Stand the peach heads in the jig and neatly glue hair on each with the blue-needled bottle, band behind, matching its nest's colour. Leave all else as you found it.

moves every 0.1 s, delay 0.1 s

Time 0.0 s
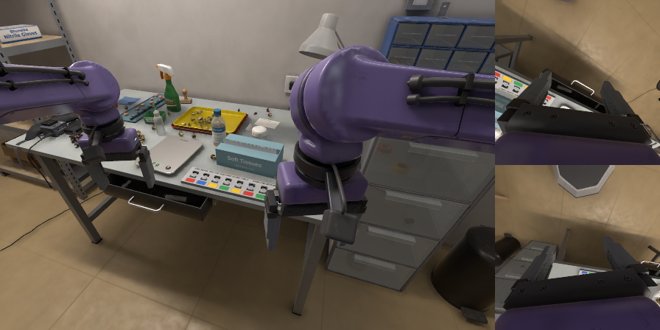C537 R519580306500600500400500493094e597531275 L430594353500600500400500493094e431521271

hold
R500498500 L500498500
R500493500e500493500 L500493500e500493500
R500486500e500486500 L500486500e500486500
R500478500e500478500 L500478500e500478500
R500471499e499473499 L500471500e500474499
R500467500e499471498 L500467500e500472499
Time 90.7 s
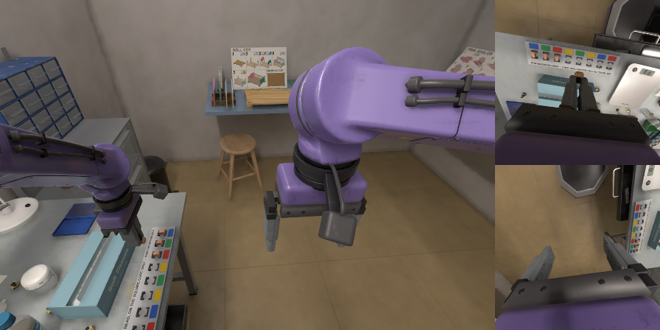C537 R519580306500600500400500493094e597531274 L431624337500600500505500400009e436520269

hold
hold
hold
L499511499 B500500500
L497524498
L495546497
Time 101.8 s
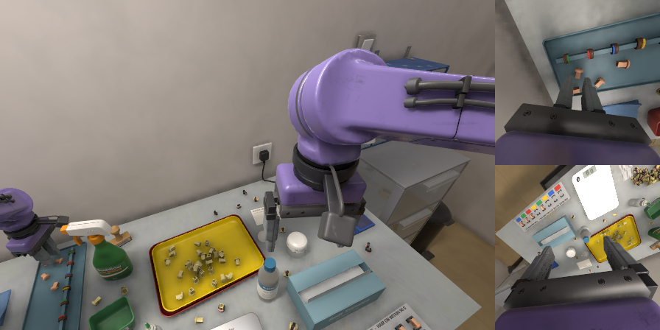C537 R519581306500600500400500493094e597531274 L352664350500600500506500400020e394568290

hold
L500504500500499500500
L501507500500498500500
L501510500
L501510501
L500508501
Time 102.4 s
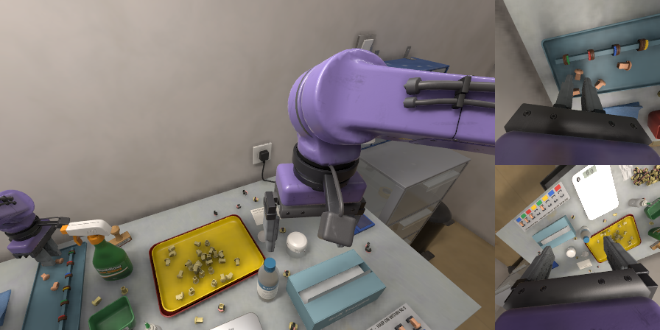C537 R519581306500600500400500493094e597531275 L352666350500600500507500400020e394569290

hold
hold
hold
L500500500501500500488
hold
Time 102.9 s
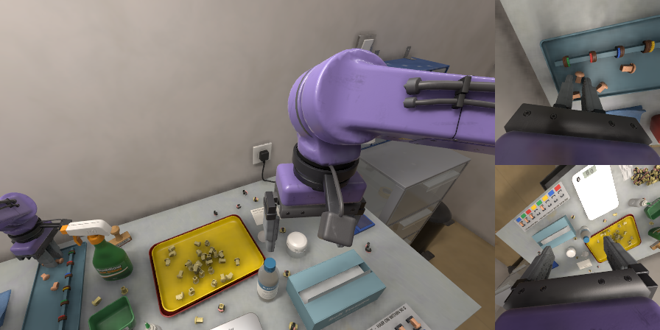C537 R519581306500600500400500493094e597531274 L352668350500600500508500400020e394571290

hold
L500500499
hold
L500500499500500500497
L500500500500500500505
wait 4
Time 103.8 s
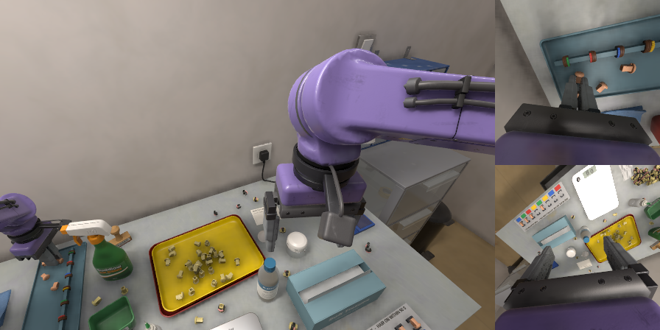C537 R519581306500600500400500493094e597531274 L352668350500600501508501400009e394571290

L500495500
L500490500
L500483500
L501478499
L503473496
L505467492
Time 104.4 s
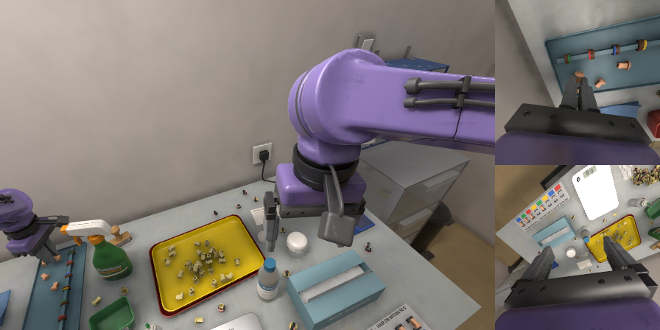C537 R519581306500600500400500493094e597531274 L352663350500600501508501400009e394567289

L509454486499500500500
L513441480
L519438471
L525442462
L534454452
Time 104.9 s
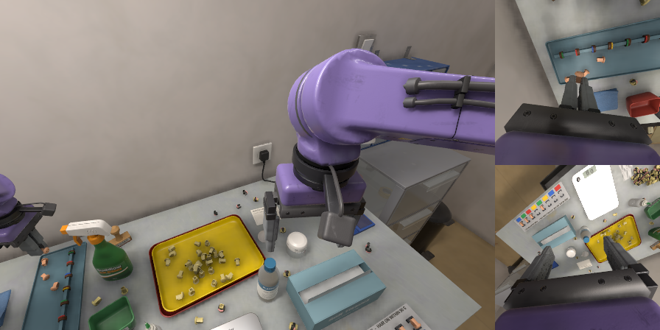C537 R519581306500600500400500493094e597531274 L357644343500600501507501400009e396550283

L542464446e523440454
L549468444
L555470447
L562477455
L569487463
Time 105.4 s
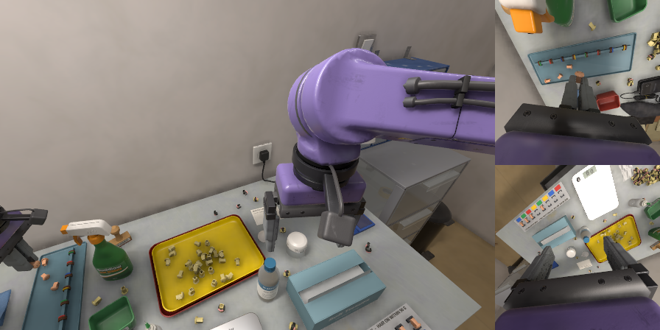C537 R519581306500600500400500493094e597531275 L374630324499600501507501400009e406526266

L575494476499499499500
L578496489
L580495503e541488494
L580494513e539493500
L579494521e537498506
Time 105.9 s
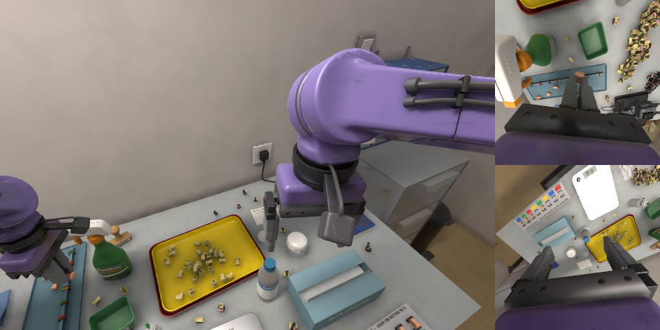C537 R519581306500600500400500493094e597531275 L403626317499600500508500400009e423516258

L576495525e536501511
L566496525e530503512
L552497520
L532499513
L517500507
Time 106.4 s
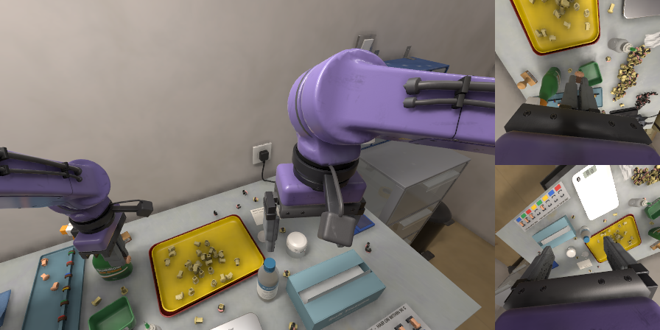C537 R519581306500600500400500493094e596531274 L428624325500600500508500400009e436516261

hold
L502500501
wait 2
B500500498
B498500492
B496500483
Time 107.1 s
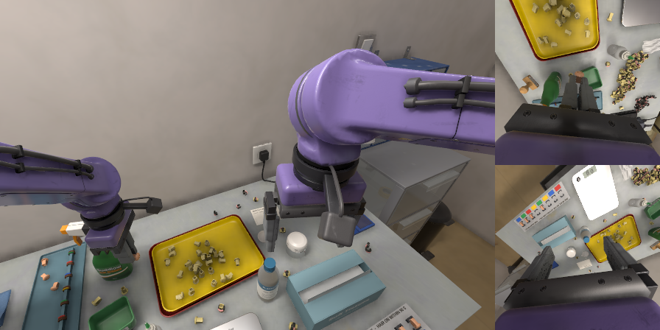C537 R519581306500600500400500493094e597531274 L431624327500600500508500400009e438516262

B494500474
B492500465
L501499500 B490500457
B489501449
R501500499 L501500500 B487501442
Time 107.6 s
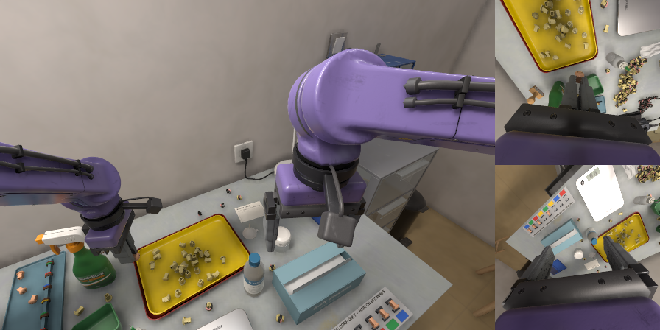C537 R519581306500600500400500493094e597531274 L431625327500600500508500400009e438516262

L501500500 B485501435
B484501429
L501499500 B483501423
B482501419
B481502416
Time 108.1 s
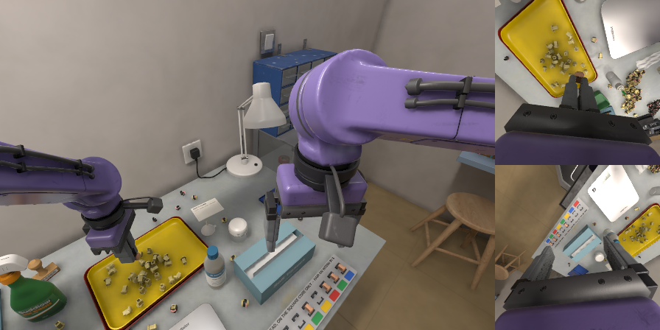C537 R519581306500600500400500493094e597531274 L431624327500600500508500400009e438517262

B481502413
B480502411
B480502412
L500500499 B480502412
R500499499 B480502413
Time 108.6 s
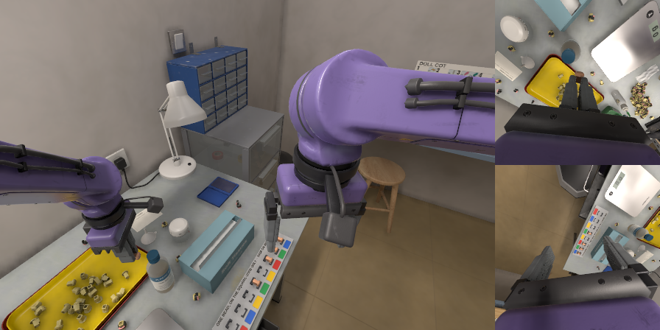C537 R519581306500600500400500493094e597531274 L432624327500600500508500400009e438517262

B481502414
B482502417
B483502422
B483502427
R499500500 B485501433
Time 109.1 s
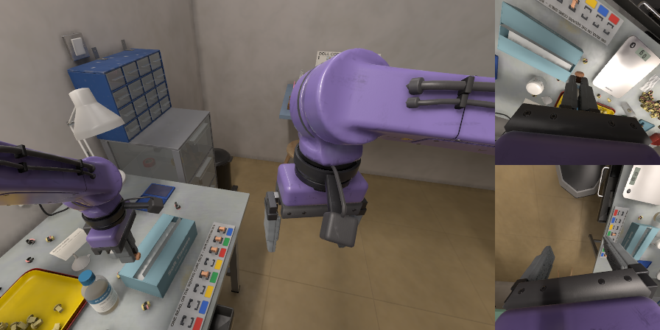C537 R519581306500600500400500493094e597531274 L432624327500600500508500400009e438517262

B486501439
L499500500 B488501445
B489501452
R499500500 L499500500 B492501461
B494501470
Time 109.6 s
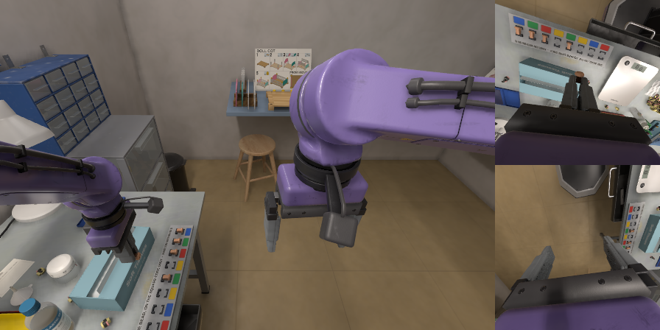C537 R519581306500600500400500493094e597531274 L432624327500600500508500400009e438517262

B496501478
R498500501 L498500500 B497501486
hold
hold
hold
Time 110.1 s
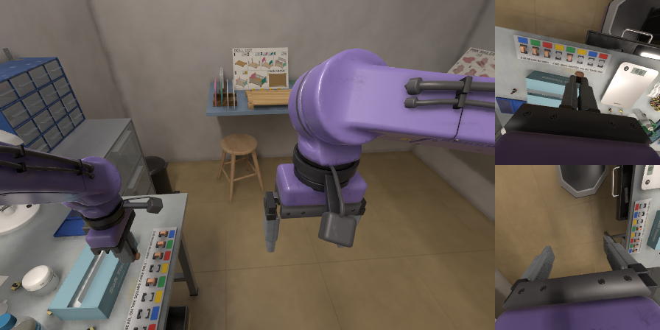C537 R519581306500600500400500493094e596531274 L431624327500600500508500400009e438516262

hold
hold
hold
L499511499 B500500500
L498524498
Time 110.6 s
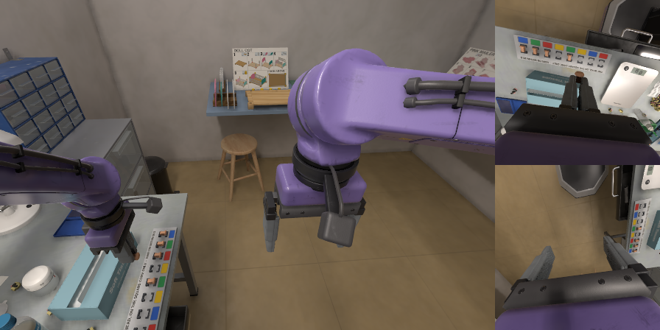C537 R519581306500600500400500493094e596531274 L431624327500600500508500400009e438516262

L497546496
L496563495
L496575494
L495577493
L496567494
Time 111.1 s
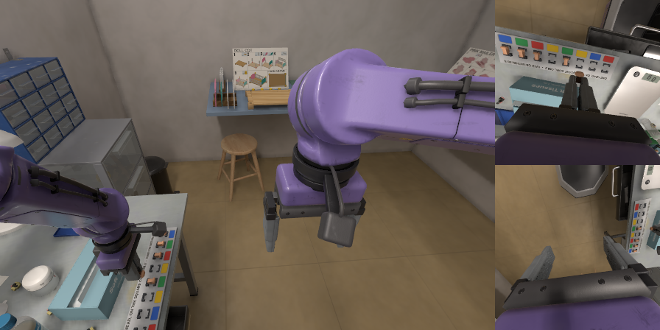C537 R519581306500600500400500493094e597531274 L430645325500600500508499400009e437522272

L497552495
L498532497
L499516498
hold
L500501500500499500500
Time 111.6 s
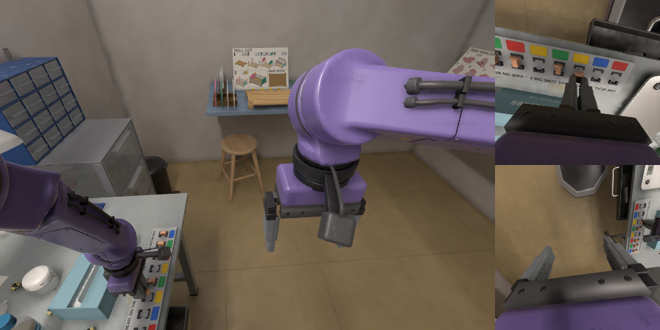C537 R519581306500600500400500493094e597531274 L429661324500600500508500400009e435532284

hold
hold
L500500500
L500502500
L500505500500500501500
L500508500
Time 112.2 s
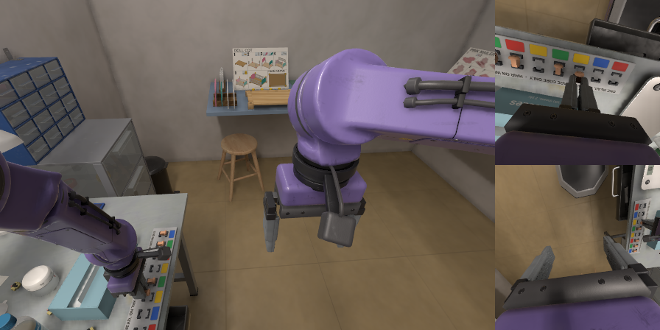C537 R519581306500600500400500493094e597531274 L429661324500600500509500400009e435532285

L500510500
L500509500
L500508500
L500506500
L500505500
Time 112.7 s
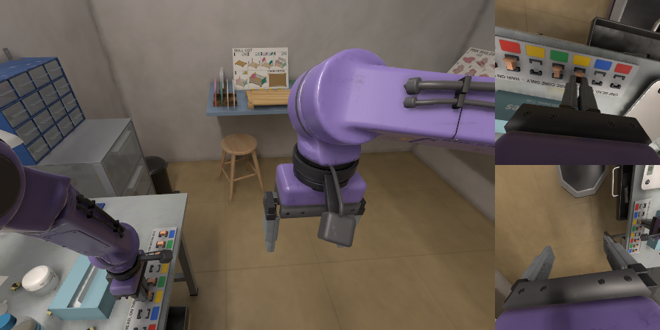C537 R519581306500600500400500493094e597531274 L429665324499600500509500400009e435535287

L500504500
L500503500
hold
hold
L500500500500500501511
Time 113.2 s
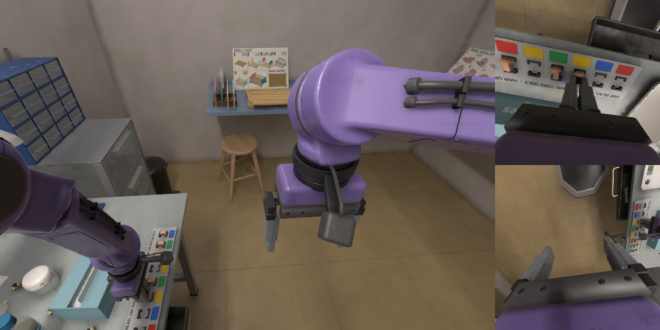C537 R519581306500600500400500493094e597531274 L429666324499600500509500400009e435536288

hold
hold
hold
L500498500
L500491500
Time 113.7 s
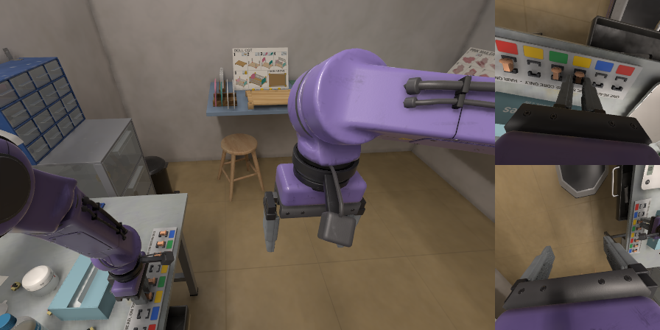C537 R519581306500600500400500493094e596531274 L429666324499600500509500400020e436536288

L500482500500500500495
L500473500
L500465499
L500450500e499470467
L500436500e500465457
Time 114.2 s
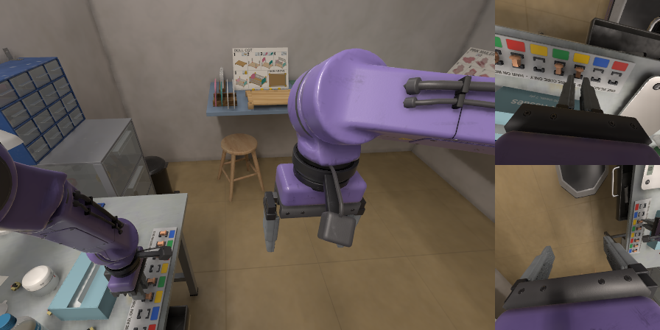C537 R519581306500600500400500493094e597531274 L429659324499600500509500400015e437531283

L500425500e501463449
L500422499e504467447
L500432499e504474454
L500447499e503483465
L500467500e502490479
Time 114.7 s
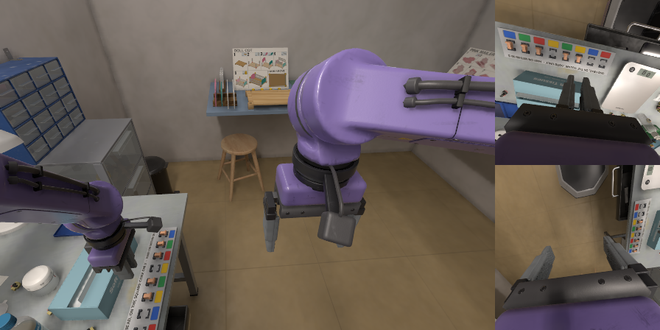C537 R519581306500600500400500493094e596531275 L429633324499600500509501400015e438518265

Le501495490
hold
hold
hold
hold
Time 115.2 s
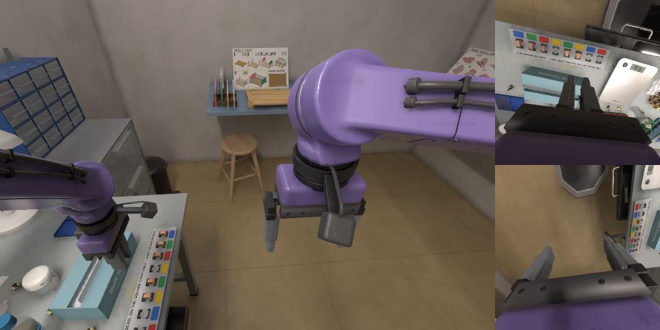C537 R519581306500600500400500493094e597531274 L429624324499600500509500400015e438516260

B500500502
B502500508
B504500517
B506500526
B508500535
L499500500 B511500543
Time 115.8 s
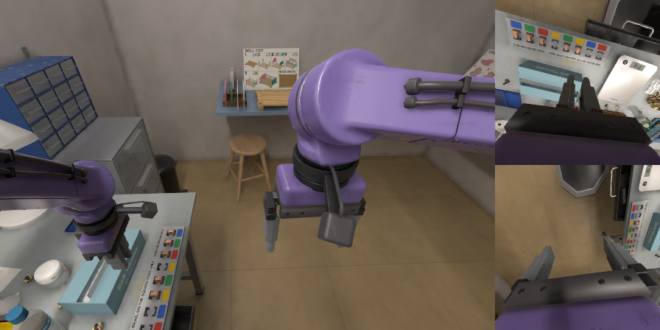C537 R519581306500600500400500493094e597531273 L429624324499600500509500400015e438516260

R499500500 L499500499 B513501551
B514501558
B515501565
R498500500 B517501570
L499500499 B518501576
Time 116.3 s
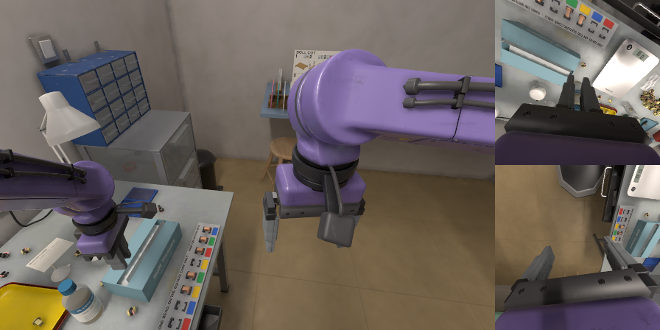C537 R519581306500600500400500493094e598531271 L429624324499600500509500400015e439516260

B519501581
B520502585
B521502587
L499500500 B521502588
L499500500 B521502588
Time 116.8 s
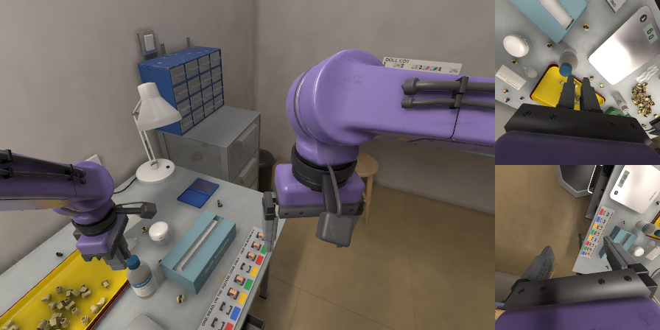C537 R518581306500600500400500493094e598530270 L429624323499600500509500400015e439516260

B521502589
B521502587
B520502585
B519502582
B518502578
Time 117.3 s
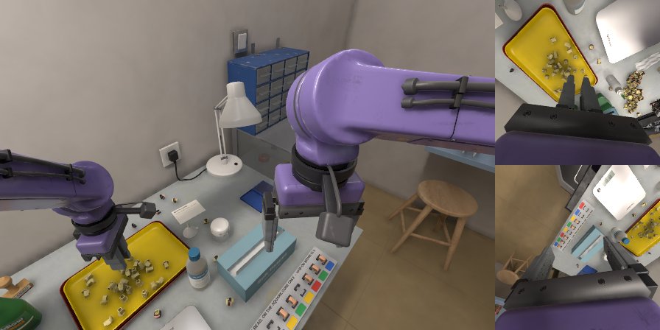C537 R518581306500600500400500493094e598530270 L429624323499600500509500400015e439516260

B517502572
B516502566
B514501560
B513501553
B511501546
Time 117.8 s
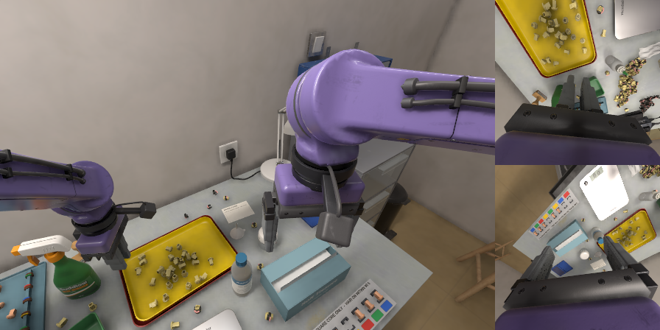C537 R518581306500600500400500493094e597530272 L429625323499600500509500400015e439516260

R501499499 L501499500 B509501538
B506501529
B504501520
B502501511
R502500499 L502500500
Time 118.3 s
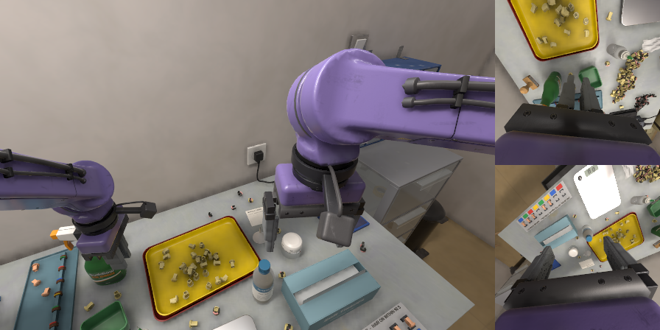C537 R519581306500600500400500493094e597530274 L429624324499600500509500400015e438516260

hold
L501500500
R500500500
hold
hold
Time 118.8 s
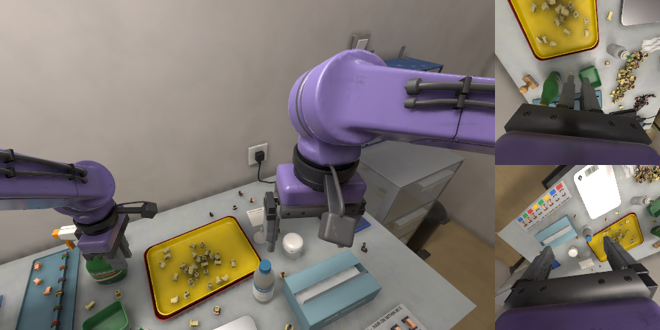C537 R519581306500600500400500493094e597531274 L429624324499600500509500400015e438516260

hold
hold
L490502495500500500505 B500500500
L477505489
L455509480
L438513473
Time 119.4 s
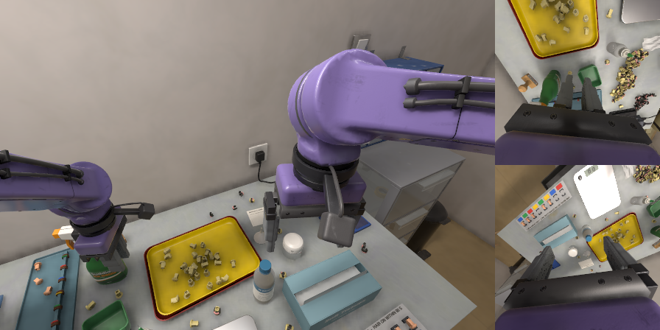C537 R519581306500600500400500493094e596531274 L427625323499600500509500400020e437515260

L427520471
L423527472500502500500
L422533479500510500500
L421535487500520500500e438521509
L420536499500532501500e430529509
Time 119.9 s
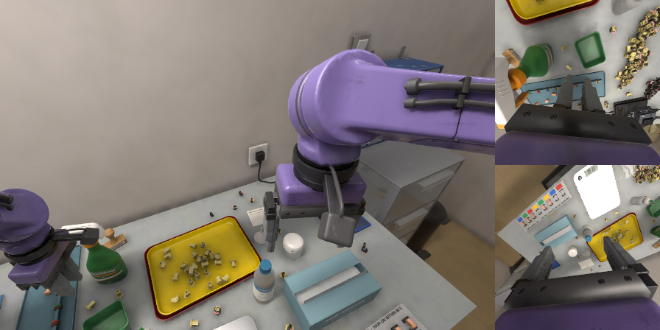C537 R519581306500600500400500493094e597531275 L401633313500600500507500400020e422517259

L420536510500541501500e427538509
L422536523500546501500e430548512
L426536534500548500500
L431534545500548500500
L435532553500546500500
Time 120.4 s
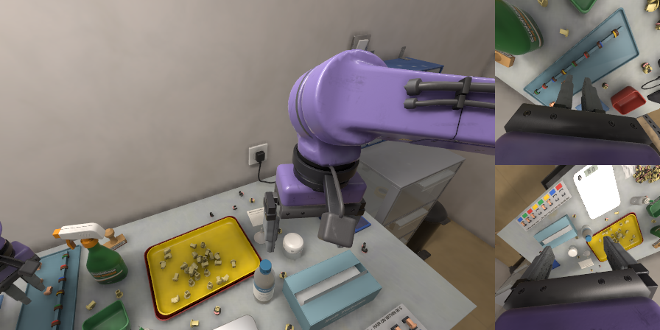C537 R519581306500600500400500493094e597531275 L371646318500600500457500410020e395532264

L439533558501543501500
L444534558501538501500
L455533548501526501500
L467529536
L481520521
